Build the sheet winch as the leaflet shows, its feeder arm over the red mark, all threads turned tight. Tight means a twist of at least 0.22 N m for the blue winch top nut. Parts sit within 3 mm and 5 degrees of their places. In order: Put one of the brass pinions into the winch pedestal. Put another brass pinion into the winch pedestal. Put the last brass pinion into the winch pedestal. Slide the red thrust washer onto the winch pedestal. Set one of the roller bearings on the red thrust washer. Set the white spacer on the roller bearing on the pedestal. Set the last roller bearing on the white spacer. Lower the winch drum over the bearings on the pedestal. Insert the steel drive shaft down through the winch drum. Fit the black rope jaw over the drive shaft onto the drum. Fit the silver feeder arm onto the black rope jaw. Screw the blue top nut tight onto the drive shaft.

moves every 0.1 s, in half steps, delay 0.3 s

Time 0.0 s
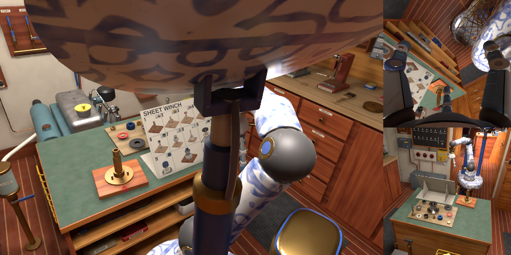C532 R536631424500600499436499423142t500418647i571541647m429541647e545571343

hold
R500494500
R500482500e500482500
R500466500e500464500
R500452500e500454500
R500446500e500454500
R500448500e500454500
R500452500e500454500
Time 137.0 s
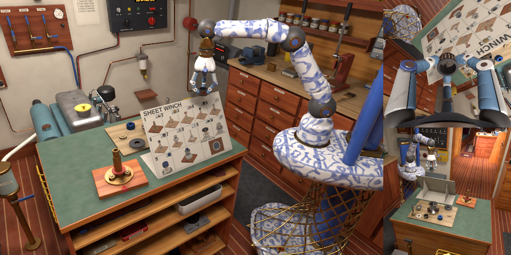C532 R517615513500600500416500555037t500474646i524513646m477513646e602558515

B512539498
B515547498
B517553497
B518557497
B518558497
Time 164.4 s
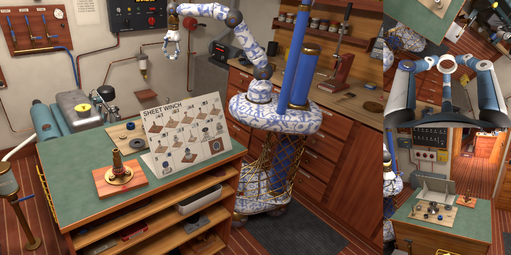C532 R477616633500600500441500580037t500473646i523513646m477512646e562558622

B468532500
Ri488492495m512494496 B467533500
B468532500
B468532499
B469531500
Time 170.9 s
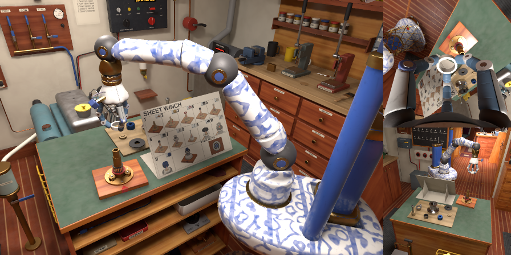C532 R440616437500600500441500581037t500473646i523512646m477513646e520561425

hold
hold
Rm511492495
hold
hold
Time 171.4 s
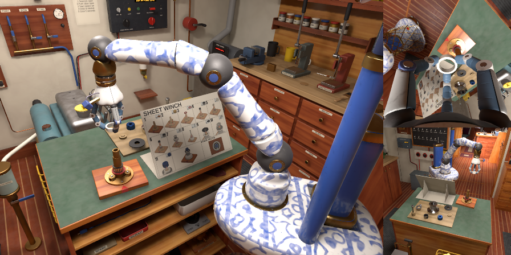C532 R438616436499600500441500581037t500473646i523512646m477513646e518561423

R498506504
R497514511500498500500
R495528521500496500500
R490540531500494500500
R487556542500490500500
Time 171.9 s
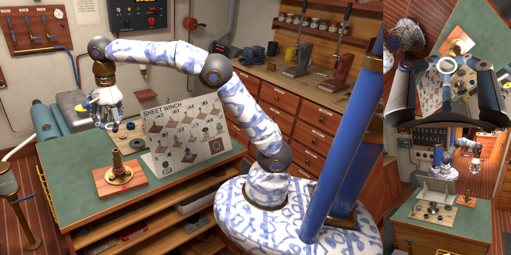C532 R437616436499600500441500581037t500473646i523512646m477512646e518561423

R485568552500488500500
R484576556500488500500
R484578556500488500500
R485574549500490500500
R488564543501492501500
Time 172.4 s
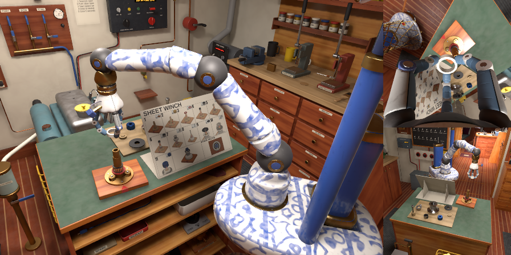C532 R435628445500600500435500576037t500473646i523512646m477512646e514565427

R490552534501492501500
R493542525
R497530514500496500500
R498518507
R500508503
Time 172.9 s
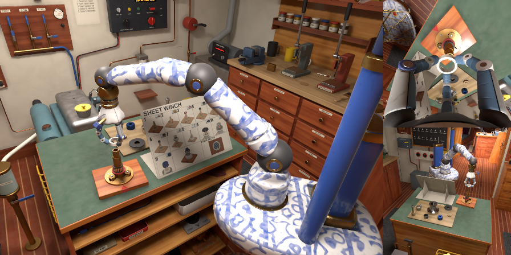C532 R431646457500600500429500570037t500473646i523512646m477512646e508572433

hold
hold
hold
R500500500
R499500499
R496498498
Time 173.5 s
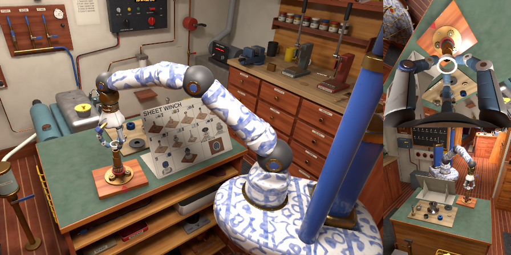C532 R431651459500600500428500569037t500473646i523512646m477512646e507574434

hold
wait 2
R501506499
R501516499499500499500
R500532500
R499546501
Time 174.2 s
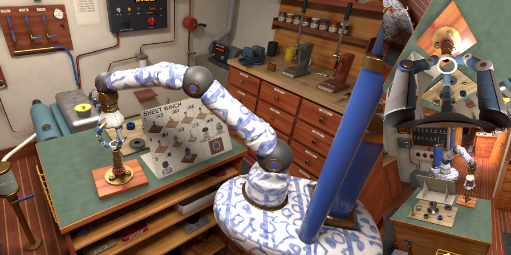C532 R430651459500600500428500569037t500473646i523512646m477512646e507574434

R500552500
R500550500
R500546500
R500544500
R500544500
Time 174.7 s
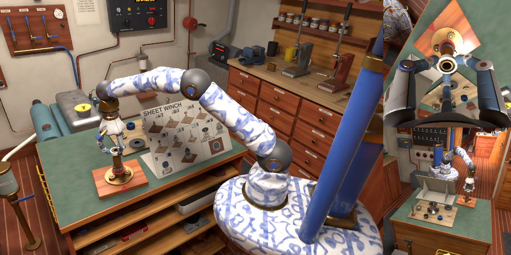C532 R430660459501600499428501569037t500473646i523512646m477512646e505577435

R500542500
R500532500
R500520500t500508497i491495496m508495497
R501508499t500503499i497498499m503498499
Rt500499500i501500500m499500500
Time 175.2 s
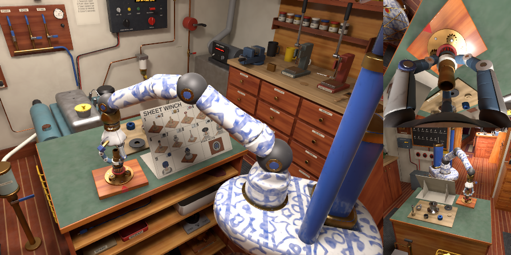C532 R430670459501600499428501569037t500473646i523512646m477512646e502580436

R500500500t500499500i501500500m499500500
Rt500498500i502501500m499501500
Rt500498500i502501500m498501500
Rt500498500
Ri502501500m498501500
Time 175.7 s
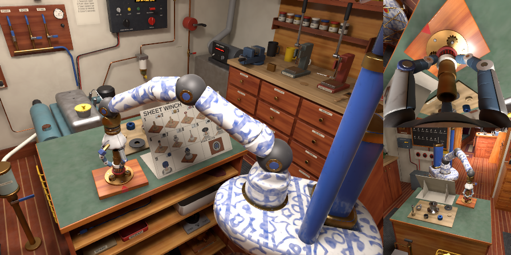C532 R430674458501600499428501569040t500471646i524513646m475513646e502581436

Rt500499500i502502500m499502500
Rt500499500m499502500
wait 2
Rt500499500
R500498500
R500490500
R500478500
R501460501
R503440500
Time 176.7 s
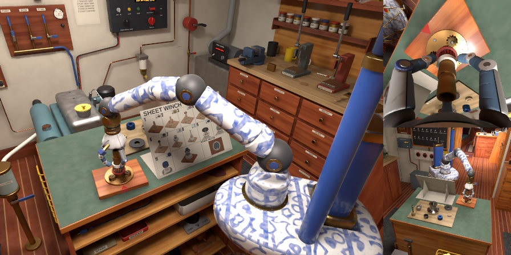C532 R430674459501600499428501569048t500468646i528516646m473516646e502581436

R503418494500498500500
R506402486
R509396475500496500500
R514396465500494500500t500499500i502501500m498501500
R516400455501492499500
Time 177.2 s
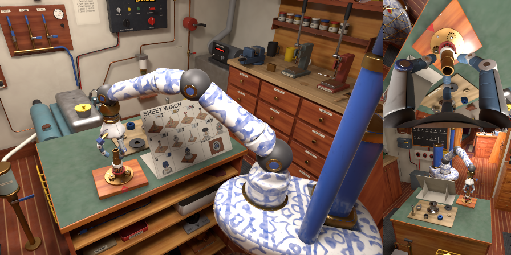C532 R430662458500600499427501569048t500467646i528516646m473516646e505577435

R519406450501492499500
R522414447500492500500
R520426448499494499500
R516442455499494499500
R513456464
